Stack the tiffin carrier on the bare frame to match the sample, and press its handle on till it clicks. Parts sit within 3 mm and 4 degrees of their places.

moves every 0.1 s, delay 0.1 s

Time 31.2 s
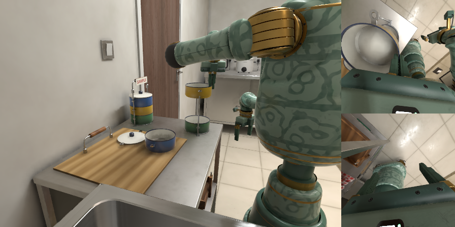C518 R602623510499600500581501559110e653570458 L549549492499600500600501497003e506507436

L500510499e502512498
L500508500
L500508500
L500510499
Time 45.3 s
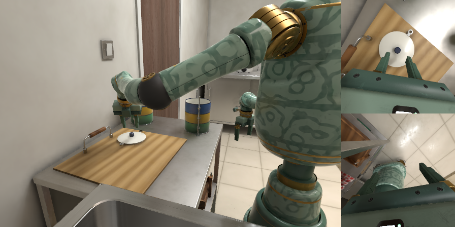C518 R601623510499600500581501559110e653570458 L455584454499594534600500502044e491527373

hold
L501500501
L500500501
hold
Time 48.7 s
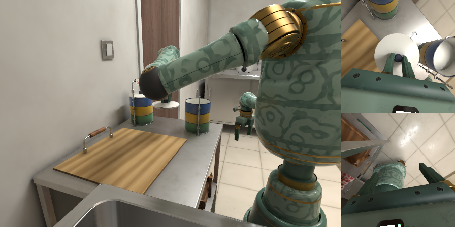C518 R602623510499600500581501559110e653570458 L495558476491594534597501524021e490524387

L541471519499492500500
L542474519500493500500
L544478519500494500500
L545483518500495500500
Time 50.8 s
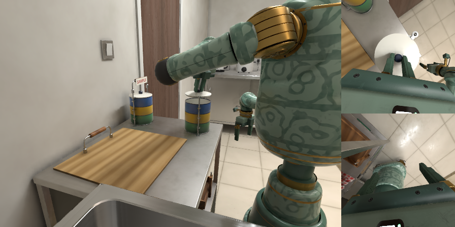C518 R602623510499600500581501559110e653570458 L533552493487594533592499539021e498519419

L501515500e505514496
L501514499
L500511499
L500508500
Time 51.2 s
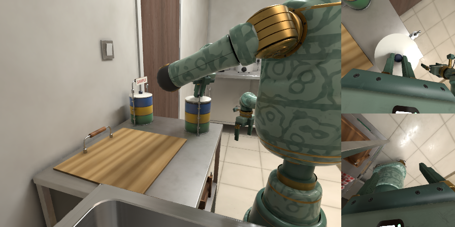C518 R602623510499600500581501559110e653570458 L533558493487594533592499539021e500525418

L500505500
hold
hold
L500501500500500500521
hold
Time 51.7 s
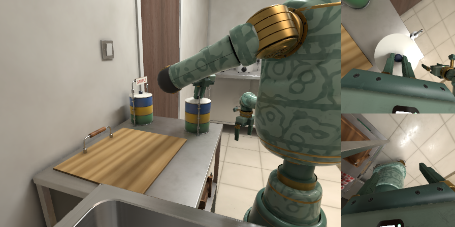C518 R602623510499600500581501559110e653570458 L533560493487594533592499539021e500526417

hold
hold
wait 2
L502487495
L501476490
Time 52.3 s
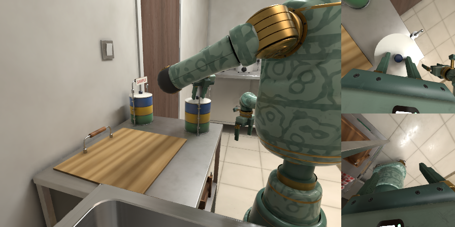C518 R602623510499600500581501559110e653570458 L533560493487594533592499539042e500526417

L492476485499501500500
L480482482498503501500
L465491479497506503500
L454500478496508505500e486500466
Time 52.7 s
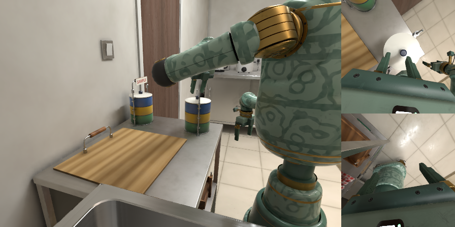C518 R602623510499600500581501559110e653570458 L529551487487594532593501537042e495519413

L451506478495509506500e489505465
L450510479495510507500
L450512480495510507500
L450513480495509507500
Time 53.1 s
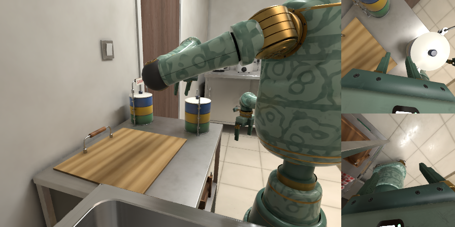C518 R602623510499600500581501559110e653570458 L508553477483594528597511523042e490520398

L451514480495510507500
L452514480495510507500
L451513480495510507500
L451513480495510507503
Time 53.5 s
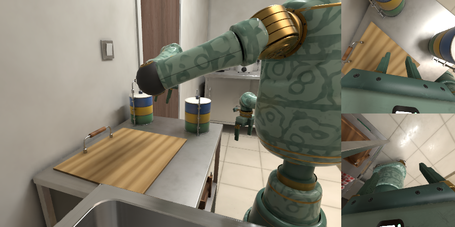C518 R602623510499600500581501559110e653570458 L486559468477594523597522507042e488520385

L452514480495510507500
L451514480495511507500
L451513480495511507500
L452514480495510507500
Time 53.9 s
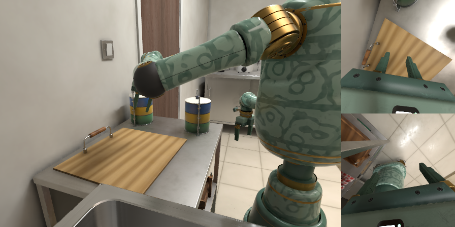C518 R602623510499600500581501559110e653570458 L463565459471594520594531489045e488520377

L452514481495509507500
L452514481496509507500
L452514482496509506500
L455515483496508506500
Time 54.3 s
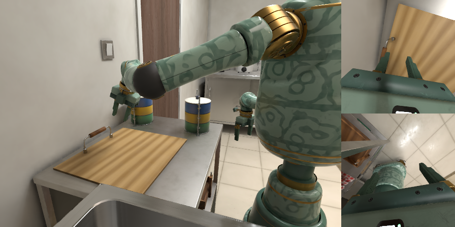C518 R602623510499600500581501559110e653570458 L442572450465592517588539473045e488520374

L465513488498505504500
L476510492
L487506496
L495503500
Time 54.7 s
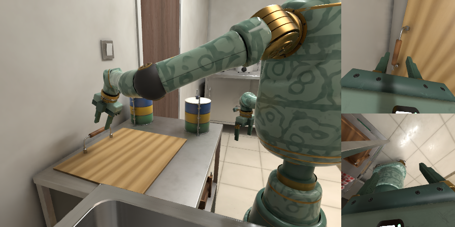C518 R601623510499600500581501559110e653570458 L425578444462591516584541464045e489521376

hold
hold
hold
hold
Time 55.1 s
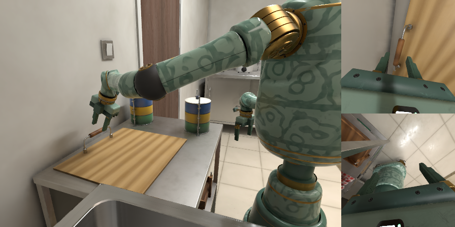C518 R602623510499600500581501559110e653570458 L424579444462591517584542464045e489522377

L497509502
L494517503
L493519504
L493516503500500501500
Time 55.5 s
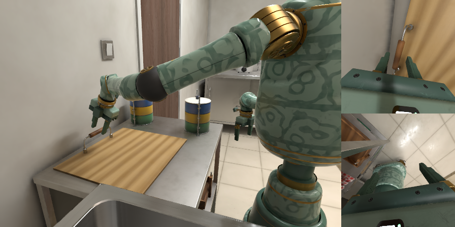C518 R602623510499600500581501559110e653570458 L422584445462591516584542464045e489523380

L495513503
L497510502
L498505501
hold
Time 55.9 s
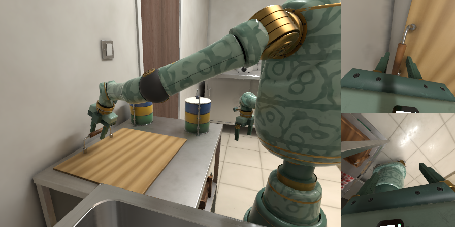C518 R602623510499600500581501559110e653570458 L420590446461591516583542464045e490526385

L500500499
L500500499500500500460
L500500499500500500460
L501499500500500500472
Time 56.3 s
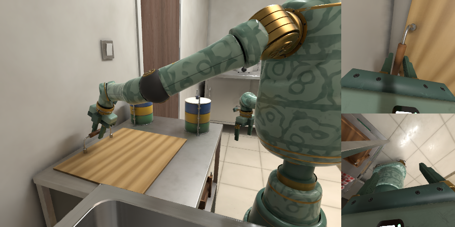C518 R602623510499600500581501559110e653570458 L419590446461591517583542464017e490526386

hold
hold
hold
L500491500
L502483501
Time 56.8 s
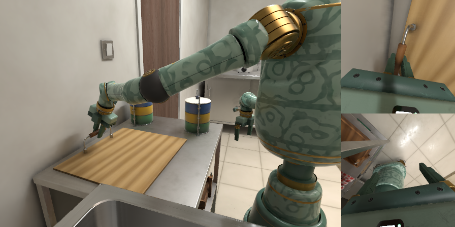C518 R602623510499600500581501559110e653570458 L420590446461591516583542464017e490526386

L511480505
L522480509
L533479513
L541479515
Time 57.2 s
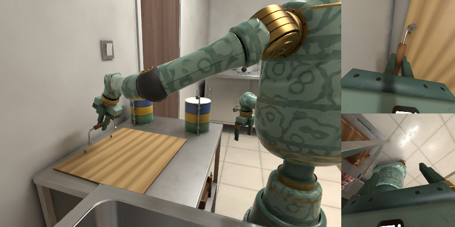C518 R602623510499600500581501559110e653570458 L426581449461590517583543465017e489524381

L545479517500498499500
L546479518500497499500
L546480518500496499500
L546480518500495499500
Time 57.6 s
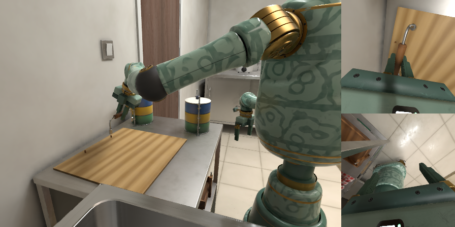C518 R602623510499600500581501559110e653570458 L446572456460590516584543467017e489523378

L546479518500494500500
L546480518499494500500
L546480519499494499500
L546481520500493499500
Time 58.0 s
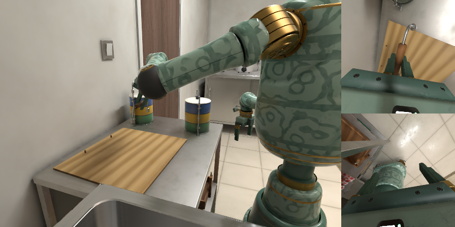C518 R602623510499600500581501559110e653570458 L466563464459590512587543475017e489523384

L546480520500493500500
L545480520499493500500
L545480521499493500500
L546480521500494500500
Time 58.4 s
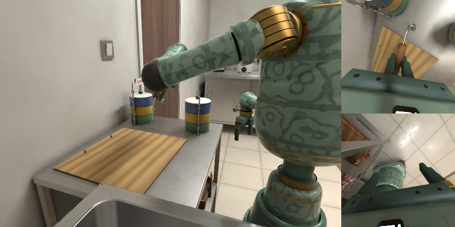C518 R602623510499600500581501559110e653570458 L486554473458590507589543484017e490520398

L546480520500494499500e505469539
L546480519500494499500e508462540
L546481520500495500500
L546481520500496500500
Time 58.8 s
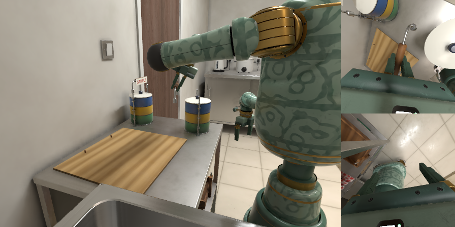C518 R601623510499600500581501559110e653570458 L506546482457590504590543493017e492508416

L546482520500497499500e521464537
L543484518500498499500
L535488515
L525492511
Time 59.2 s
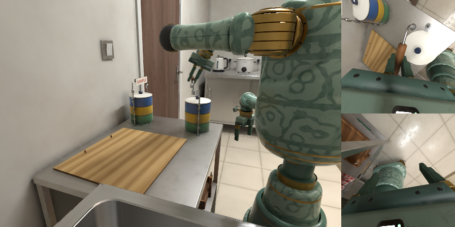C518 R602623510499600500581501559110e653570458 L525539490457590502590543496017e501493432

L514496506
L506499502
L502500500
hold
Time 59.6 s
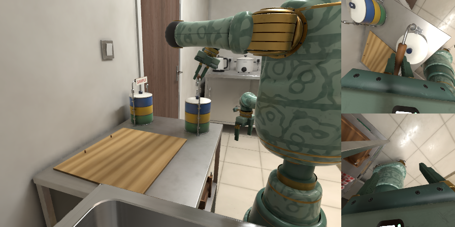C518 R602623510499600500581501559110e653570458 L531538493458591502591542496017e506489437

hold
L501505499
L502509499
L501509500
L501507500
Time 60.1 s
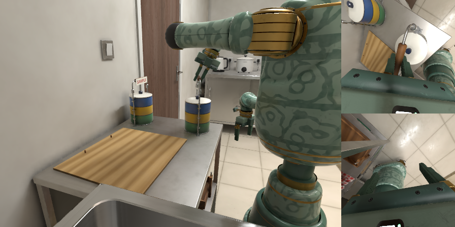C518 R602623510499600500581501559110e653570458 L531540493458591502591542496017e506491438

L501507499
L500507499
L500506499
L500506500e500509500
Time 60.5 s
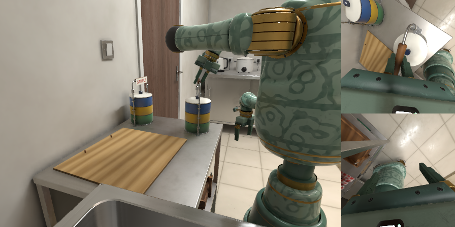C518 R602623510499600500581501559110e653570458 L531544493458591502591542496017e506494438

hold
L501501500
hold
hold
L501503499
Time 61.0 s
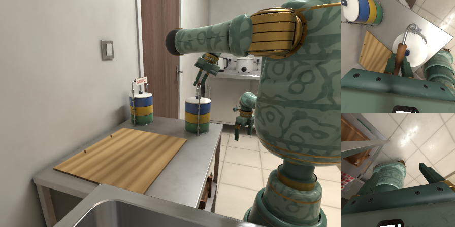C518 R602623510499600500581501559110e653570458 L531546493458591502591542496017e506496438

L501505499
L500508500
L500510500
hold
L501510500
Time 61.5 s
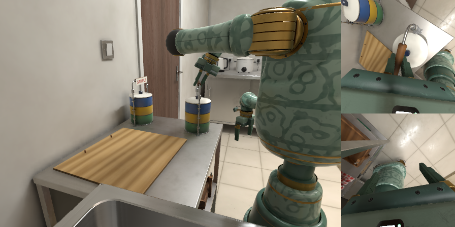C518 R602623510499600500581501559110e653570458 L531546493457590502590543496017e507496438

L501507499
L501504499
L501501500
L501497500
L501496500
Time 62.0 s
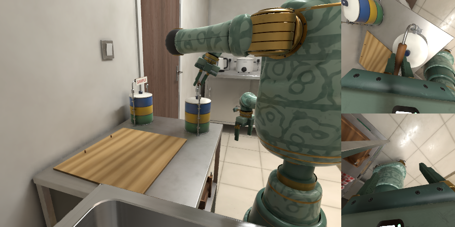C518 R602623510499600500581501559110e653570458 L531546493457590502590543496017e506496438

L501494500
hold
hold
hold
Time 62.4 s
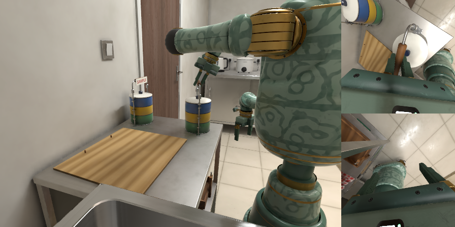C518 R602623510499600500581501559110e653570458 L531545493458591502591542496017e506495438

hold
hold
L501498499
L501500499501499501500
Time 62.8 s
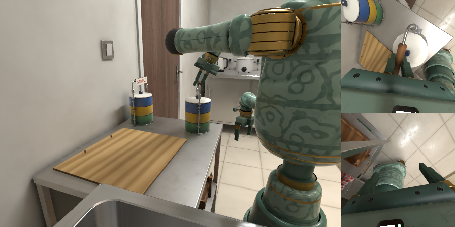C518 R601623510499600500581501559110e653570458 L531545493458591502591542496017e506495438

L501500499
L501500499500500500529
hold
hold
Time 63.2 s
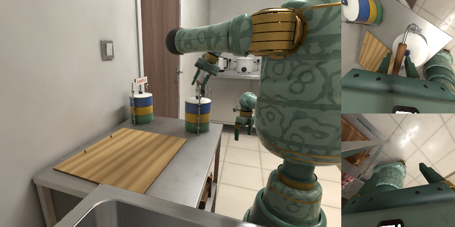C518 R602623510499600500581501559110e653570458 L531546493458591502590543497046e506495438

hold
L501499500
L505489499
L509477499
L514466499e508470506
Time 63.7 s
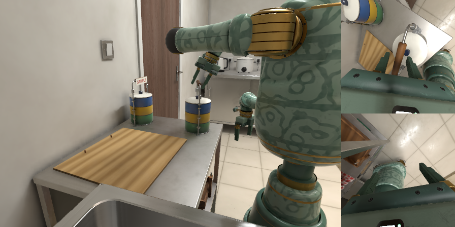C518 R602623510499600500581501559110e653570458 L532544493458591502590542497046e507493438

L516460499e510468506
L513466499
L509478499
L504489500
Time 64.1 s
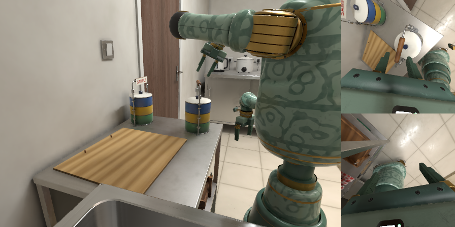C518 R602623510499600500581501559110e653571458 L538529492457590503590543497046e510480440

L501496500
hold
hold
hold
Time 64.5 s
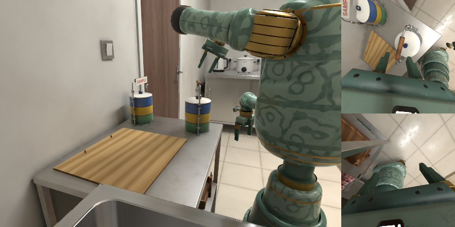C518 R602623510499600500581501559110e653571458 L539526492458590502590543497046e511477440

hold
hold
hold
hold
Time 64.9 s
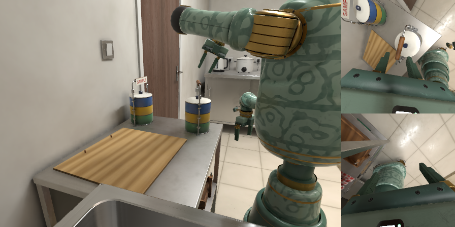C518 R602623510499600500581501559110e653571458 L539526492458591502590543497046e511477440

hold
hold
hold
hold
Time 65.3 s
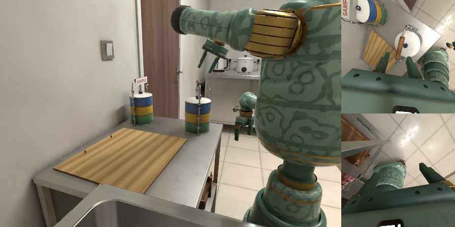C518 R602623510499600500581501559110e653571458 L539526492458591502590543497046e511477440

done
